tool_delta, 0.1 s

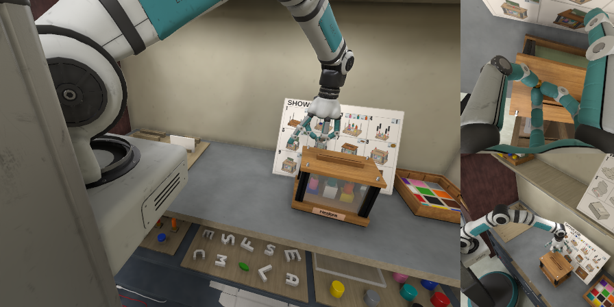R 318 286 685, 0 100 0, 52 0 -85, 8, tips 0 -12 132, 90 -29 145, 7 10 132, -7 10 132, -93 -30 144. Base. Camera 486, 3 46 89, 100 -6 0

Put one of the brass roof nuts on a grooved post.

R490489487500500472492t500514488i500500500m492489489r508489489l501501501 B500500500
